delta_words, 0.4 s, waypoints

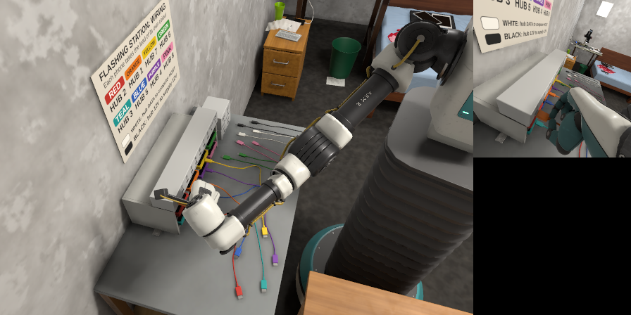R -130 823 528, -35 93 14, 24 -6 97, 0, tips 15 37 107, 19 51 109, 6 46 63, -10 44 55, -22 42 50. Base. Camera 1768, 0 76 65, 100 0 0

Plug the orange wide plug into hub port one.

R left 6 up 1 away 3 tipaway 0t505520486i505481484m500500500r500500500l500500500 B500500500
